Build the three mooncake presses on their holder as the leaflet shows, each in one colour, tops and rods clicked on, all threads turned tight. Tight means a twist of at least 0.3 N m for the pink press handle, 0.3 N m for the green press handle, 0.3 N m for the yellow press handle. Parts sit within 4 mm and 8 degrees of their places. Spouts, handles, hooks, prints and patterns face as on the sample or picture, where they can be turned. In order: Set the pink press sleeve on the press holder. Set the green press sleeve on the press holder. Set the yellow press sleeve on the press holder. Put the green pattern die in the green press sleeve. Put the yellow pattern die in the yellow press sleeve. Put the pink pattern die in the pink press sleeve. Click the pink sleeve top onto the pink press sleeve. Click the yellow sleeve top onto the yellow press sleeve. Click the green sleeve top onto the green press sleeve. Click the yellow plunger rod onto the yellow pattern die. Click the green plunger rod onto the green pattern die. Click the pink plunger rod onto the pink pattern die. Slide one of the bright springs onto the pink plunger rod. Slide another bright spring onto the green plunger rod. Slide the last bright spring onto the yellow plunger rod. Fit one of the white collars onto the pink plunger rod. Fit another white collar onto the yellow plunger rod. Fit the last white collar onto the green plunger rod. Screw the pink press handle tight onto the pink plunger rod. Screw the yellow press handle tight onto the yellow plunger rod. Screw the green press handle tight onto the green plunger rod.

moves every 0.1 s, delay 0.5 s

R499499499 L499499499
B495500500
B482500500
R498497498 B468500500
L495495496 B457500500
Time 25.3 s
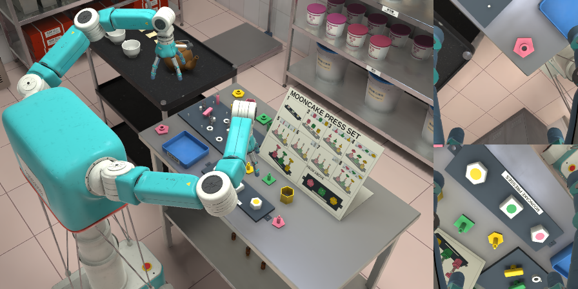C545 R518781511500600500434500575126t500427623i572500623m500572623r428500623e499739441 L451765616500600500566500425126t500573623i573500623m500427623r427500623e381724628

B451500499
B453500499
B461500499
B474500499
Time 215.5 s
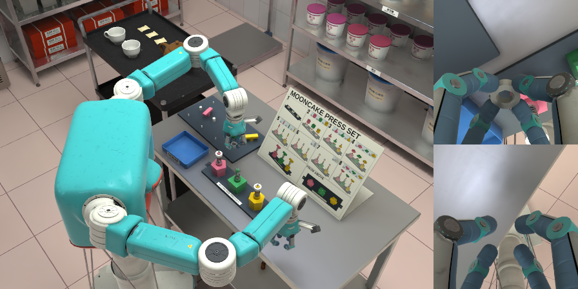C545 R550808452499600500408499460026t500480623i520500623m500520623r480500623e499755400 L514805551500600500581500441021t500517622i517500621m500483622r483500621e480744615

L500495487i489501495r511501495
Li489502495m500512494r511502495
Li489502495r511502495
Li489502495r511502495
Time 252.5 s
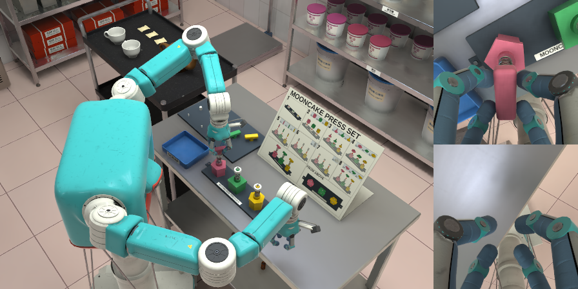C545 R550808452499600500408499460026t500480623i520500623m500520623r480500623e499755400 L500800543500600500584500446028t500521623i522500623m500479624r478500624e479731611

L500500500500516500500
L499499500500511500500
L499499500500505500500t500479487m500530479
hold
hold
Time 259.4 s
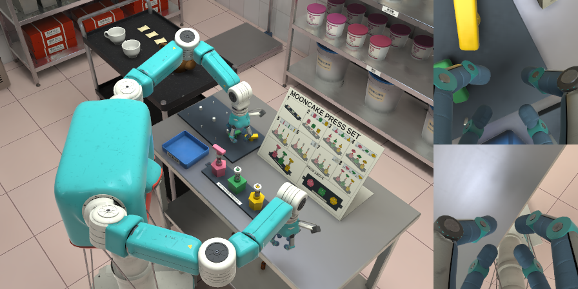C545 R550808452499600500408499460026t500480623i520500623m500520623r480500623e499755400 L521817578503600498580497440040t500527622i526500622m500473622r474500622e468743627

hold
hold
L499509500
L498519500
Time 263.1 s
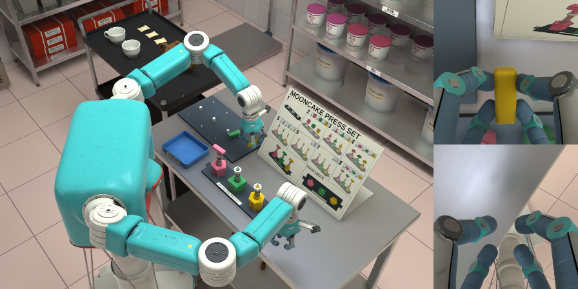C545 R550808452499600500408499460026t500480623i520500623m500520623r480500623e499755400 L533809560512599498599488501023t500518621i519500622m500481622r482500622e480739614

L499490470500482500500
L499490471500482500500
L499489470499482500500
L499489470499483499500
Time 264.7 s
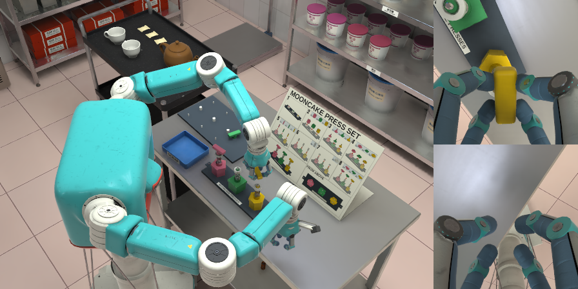C545 R550808452499600500408499460026t500480623i520500623m500520623r480500623e499755400 L533793507508599510546488588023t500518621i519500622m500481622r482500622e494730565

L500507501
L501514501
L500514501
L499510500
L499508500t500482489i472499481m500529480r528499481
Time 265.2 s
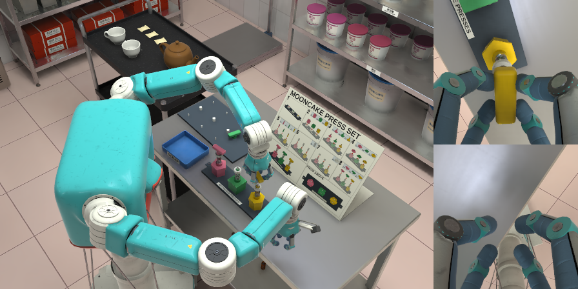C545 R550808452499600500408499460026t500480623i520500623m500520623r480500623e499755400 L533792503507599510539488591023t500518621i519500622m500481622r482500622e494730561

L499507500
L499504500
Lt500481489i471499482m500530480r529499481
Lt500480488i471499481m500530480r530499480
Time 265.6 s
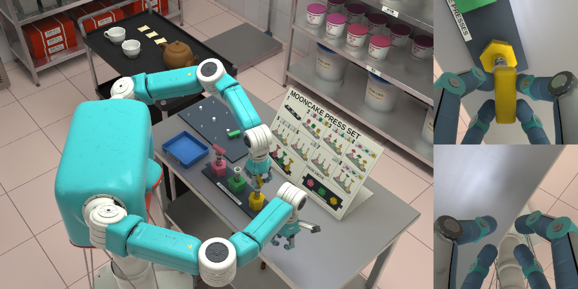C545 R550808452499600500408499460026t500480623i520500623m500520623r480500623e499755400 L534797504507599510539488591023t500518621i519500622m500481622r482500622e495733561

Li470499480m500531479r531499479
Lt500484492i477499487m500524486r524499486
Lt500494497i491500496m500509496r509500496
Lt500501500i501500500m500499500r499500500
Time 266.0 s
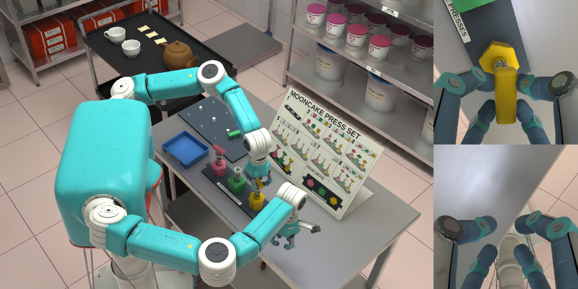C545 R550808452499600500408500460026t500480623i520500623m500520623r480500623e499755400 L534800504507599510539488591023t500518622i518500621m500482621r482500622e495734561

Lt500502500i502500500m500498500r498500500
Lt500503500i503500500m500498500r497500500
Lt500504500i503500500m500497500r497500500
Lt500506501i506500501m500494501r493500501
L499500500t500507501i507500501m500493501r492500501
Lt500504501i505500501r495500501
Lm500497501
L499498500
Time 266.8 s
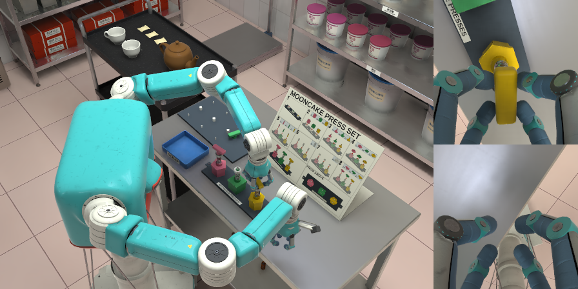C545 R550808452499600500408499460026t500480623i520500623m500520623r480500623e499755400 L534800504507599510539488591028t500521622i521500622m500479622r479500622e495734561

L500497500497503502500
L500496500494505504500
L500496501494506504500
L500495501494508504500
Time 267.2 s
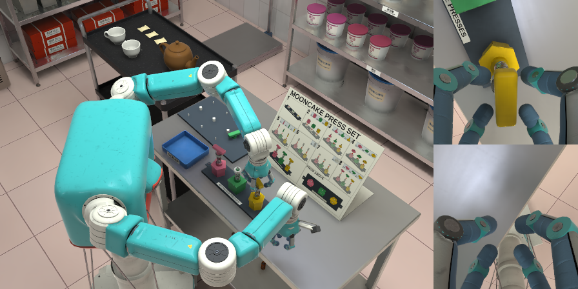C545 R550808452499600500408499460026t500480623i520500623m500520623r480500623e499755400 L534801504507599510539488591040t500527623i527500622m500474622r473500623e495735561

L499497500496514503500
L499498500499523501500
L499498500500535500500
L499498499500545500500
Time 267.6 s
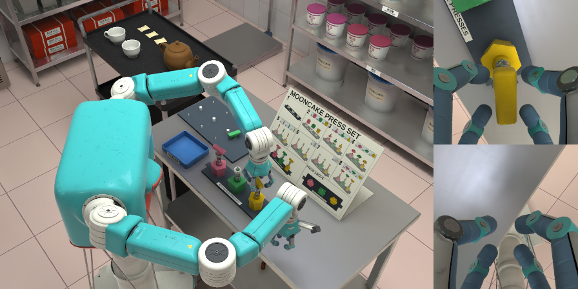C545 R550808452499600501408500460026t500480623i520500623m500520623r480500623e499755400 L534801504505600507542491590043t500528623i528500623m500472623r472500623e496735563

L499499500500550500500
L498499500500551499500
L498499500500551499500
L499498500500551500500
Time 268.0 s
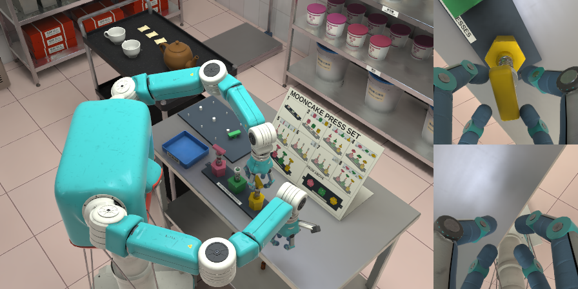C545 R550808452499600500408499460026t500480623i520500623m500520623r480500623e499755400 L534800504501600500562500578042t500528623i528500623m500472623r472500623e496737566

L499498500500551500500i499500501
L498499500500552499500
L498499501500552499500
L499499501500551500500i499500500
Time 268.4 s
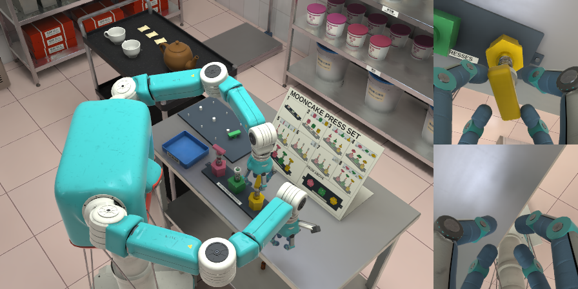C545 R550808452499600500408499460026t500480623i520500623m500520623r480500623e499755400 L534800503500600500598500518042t500528623i529500623m500472623r472500623e497740566

L499498501500551500500
L499498500500552500500r501500499
L499499501500552500500
L499499501500551500500i499500499
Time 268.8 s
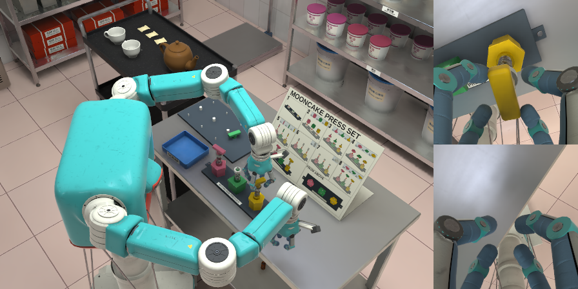C545 R550808452499600500408499460026t500480623i520500623m500520623r480500623e499755400 L534800504501600500588499452043t500528623i529500623m500472623r472500623e497742567

L499498501500551500500
L499498500500552499500
L499499500500552499500
L500498500500551500500r502500500
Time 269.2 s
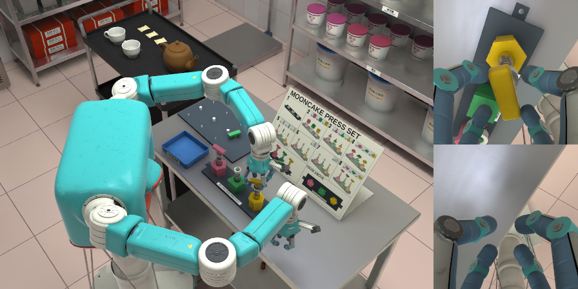C545 R550808452499600500408499460026t500480623i520500623m500520623r480500623e499755400 L533800504500600500519500402043t500528623i528500624m500472623r471500623e497744567

L500498500500551500500
L500499500500552500500
L499499500500552500500
L499498500500551500500
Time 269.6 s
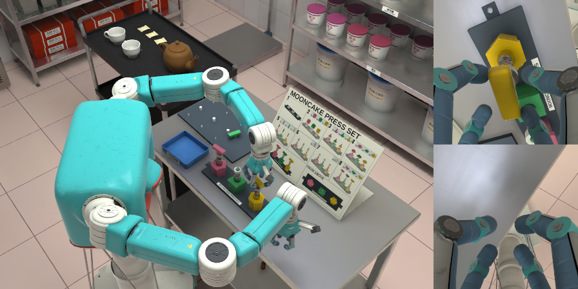C545 R550808452499600500408499460026t500480623i520500623m500520623r480500623e499755400 L533800504501600500445500417043t500528623i528500623m500472623r471500623e498746568

L499498500500551500500
L500499499500549499500
L500499499500539499500
L499498500500527500500
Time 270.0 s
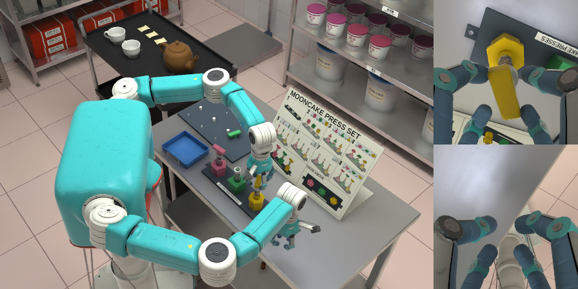C545 R550808452499600500408499460026t500480623i520500623m500520623r480500623e499755400 L534800504500600500402500479043t500528623i528500623m500472623r472500623e498747568

L499495500500509500500
L499491500500492500500
L498486500500485500500
L498485500500483500500r501500500
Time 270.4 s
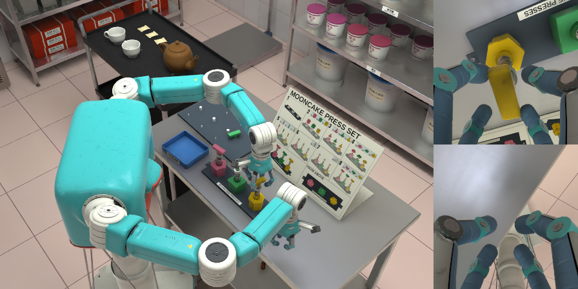C545 R550808452499600500408499460026t500480623i520500623m500520623r480500623e499755400 L534800504501600500415501553043t500528623i528500623m500472623r472500623e498748567

L499490501500480500500i501500500r499500500
L499496501501475500500
L499498500501465500500
L498498499500455500500e499495500
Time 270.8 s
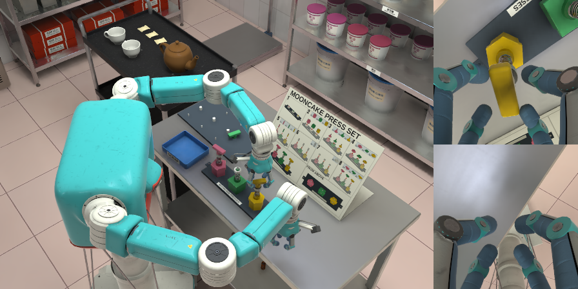C545 R550808452499600500408499460026t500480623i520500623m500520623r480500623e499755400 L534798504500600500425501566043t500528623i528500623m500472623r472500623e498748567

L498499500500450500500
L499499501500448500500
L499499500500447500500
L498498500500448500500
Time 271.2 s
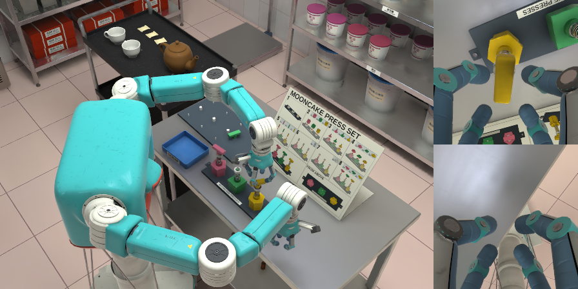C545 R550808452499600500408499460026t500480623i520500623m500520623r480500623e499755400 L534794504500600500408500540043t500528623i528500623m500472623r473500623e498745567

L498498500500448499500
L499498500500448499500
L499499499500448500500
L499499499500448500500
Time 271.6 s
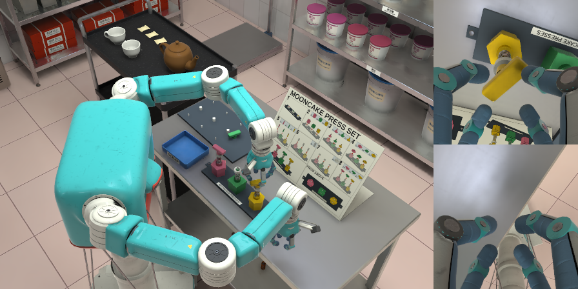C545 R550808452499600500408499460026t500480623i520500623m500520623r480500623e499755400 L534794504500600500402500478043t500528623i529500623m500472623r472500623e497743567

L499499500500448500500
L499498500500448500500
L499498499500448500500
L499499499500448500500
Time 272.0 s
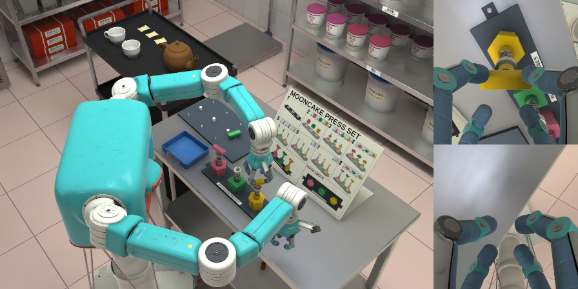C545 R550808452499600500408499460026t500480623i520500623m500520623r480500623e499755400 L533794504501600500456501410043t500528623i529500623m500472623r472500623e497742567

L499499500500448500500
L499498500500447500500
L499498499500447500500
L500498499500448499500
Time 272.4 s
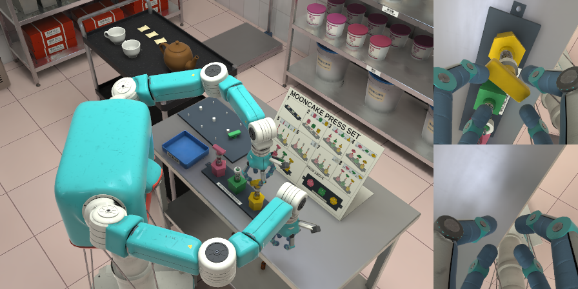C545 R550808452499600500408499460026t500480623i520500623m500520623r480500623e499755400 L533794504500600500532500405043t500528623i529500623m500472623r472500623e497740567

L500499500500448500500
L499499500500448500500e498491497
L499498500500449500500
L499498500500451500500
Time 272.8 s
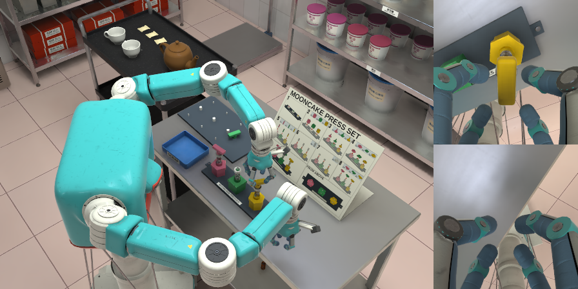C545 R550808452499600500408499460026t500480623i520500623m500520623r480500623e499755400 L533794504500600500590500457043t500528623i529500623m500472623r472500623e496738566

L500499500500460500500
L500498501500471500500
L499498500500484500500
hold
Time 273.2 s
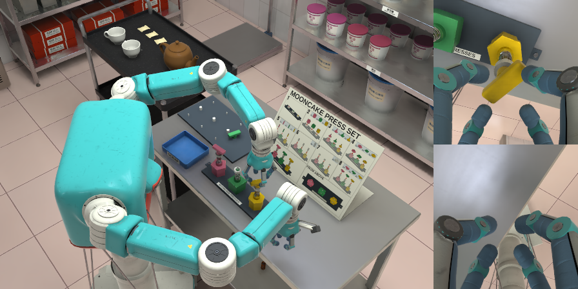C545 R550808452499600500408499460026t500480623i520500623m500520623r480500623e499755400 L534795504500600500594500534043t500528623i529500623m500472623r472500623e496735565

hold
L499499500
L499500500
L499505500500500500500
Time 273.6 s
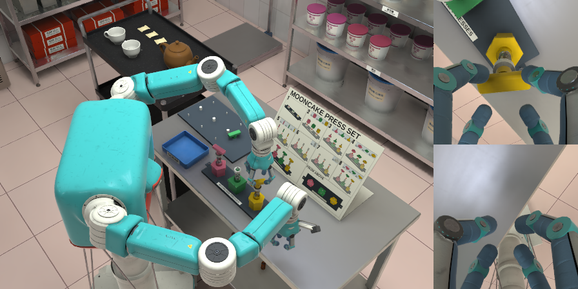C545 R550808452499600500408499460026t500480623i520500623m500520623r480500623e499755400 L534794504501600500558500581043t500528623i529500623m500472623r472500623e495732565

L499511500500499500500
L499512500500498500500
L498509500500500500500
L498504500500510500500
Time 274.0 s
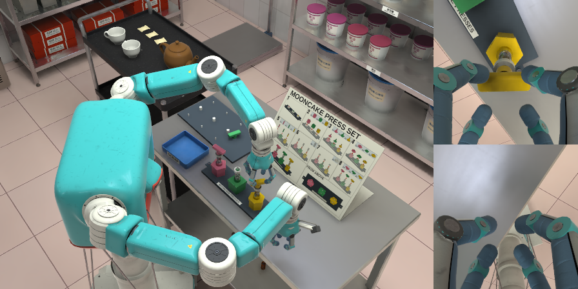C545 R550808452499600500408499460026t500480623i520500623m500520623r480500623e499755400 L534794504501600500554500584043t500528623i529500623m500472623r472500623e495732565

L499500500500521500500
L499498500500534500500
L499499500500544500500
L498499500500548500500
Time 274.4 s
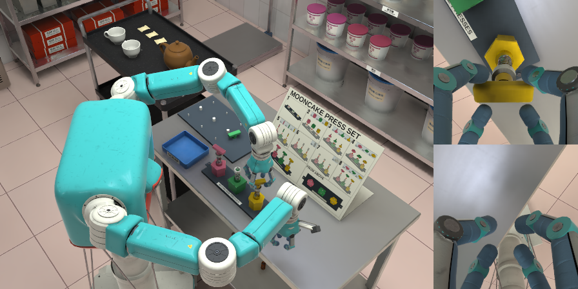C545 R550808452499600500408499460026t500480623i520500623m500520623r480500623e499755400 L534799504500600500553500585043t500528623i529500623m500472623r472500623e495734565

L498498500500549500500
L498498500500550500500
L499499500500550500500
L499499500500551500500
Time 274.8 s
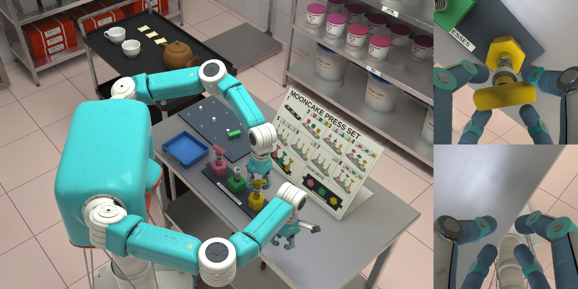C545 R550808452499600500408499460026t500480623i520500623m500520623r480500623e499755400 L534800504500600500582500558043t500528623i529500623m500472623r472500623e496736565

L498499501500550500500
L498499501500550500500
L499498501499550500500t500501500
L499498500499550500500m500501500
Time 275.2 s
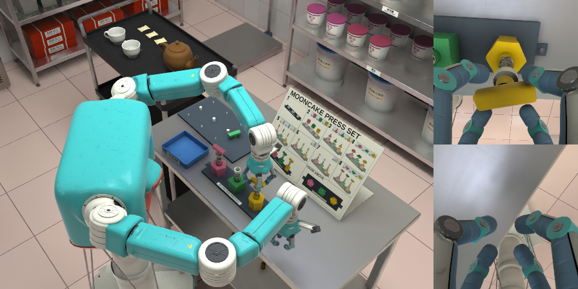C545 R550808452499600500408499460026t500480623i520500623m500520623r480500623e499755400 L533800504500600500599500487043t500528623i529500623m500472623r472500623e497739566

L499499501500550500500
L499499501500551500500
L499498500500550500500t500499500
L499499500500550500500
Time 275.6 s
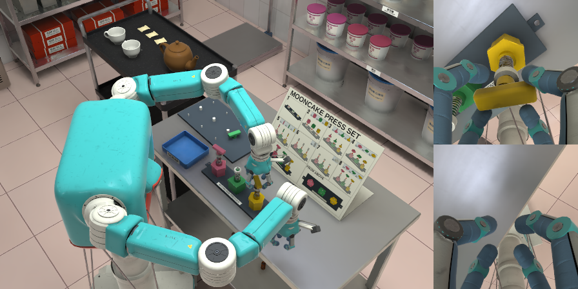C545 R550808452499600500408499460026t500480623i520500623m500520623r480500623e499755400 L533800504500600500563500422043t500528623i529500623m500472623r472500623e497741566

L500499500500550500500
L500498500499550500500
L499498501499551500500t500499499
L499499501500551500500
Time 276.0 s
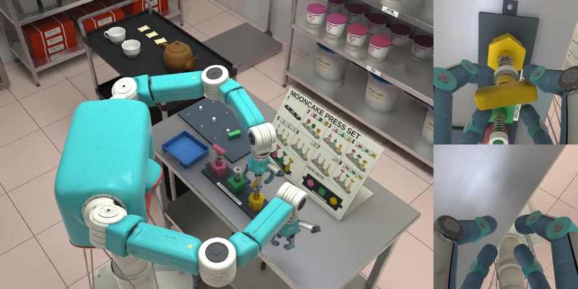C545 R550808452499600500408499460026t500480623i520500623m500520623r480500623e499755400 L533800504500600500492500400044t500529623i529500623m500472623r472500623e497743567

L500499500500550499500t500498499
L500498499500550500500m500500499
L499498500500550500500
L499499500500550500500
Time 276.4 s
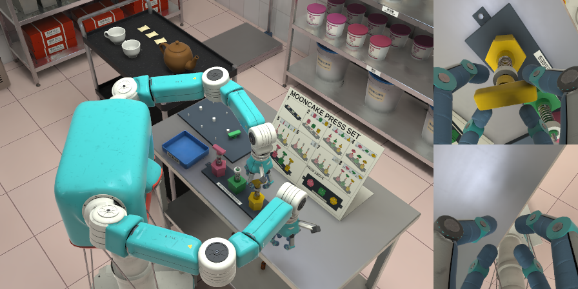C545 R550808452499600500408499460026t500480623i520500623m500520623r480500623e499755400 L533800504500600500426500433043t500529623i529500623m500472623r472500623e498745567

L499498500500548500500t500499500
L500498499500539500500m500501500
L500498500500526500500
L499495500500508500500
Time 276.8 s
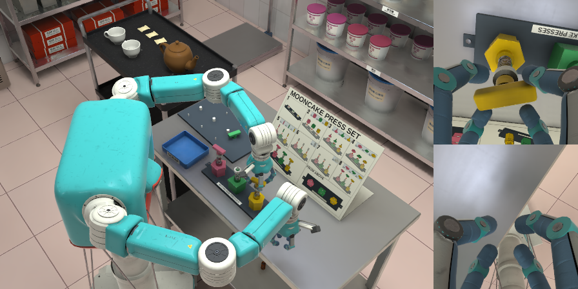C545 R550808452499600500408499460026t500480623i520500623m500520623r480500623e499755400 L534800504500600500400500503043t500528623i529500623m500472623r472500623e498747567

L499491500500492500500t500499500
L499487500500485500500
L498485500500483500500m500501500
L498489500500480500500t500501500
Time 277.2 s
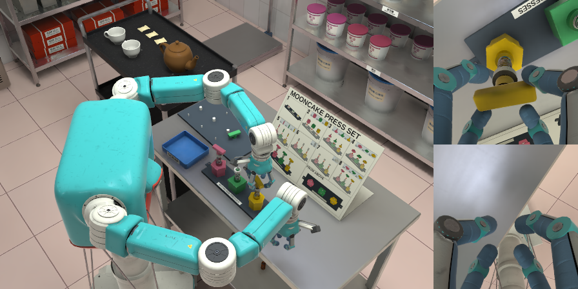C545 R550808452499600500408499460026t500480623i520500623m500520623r480500623e499755400 L534800504500600500421500562043t500528623i529500623m500471623r472500623e498748567

L499495500500475500500e499492499
L499499501500464500500e499493501
L499499501500454500500
L499499500500450499500
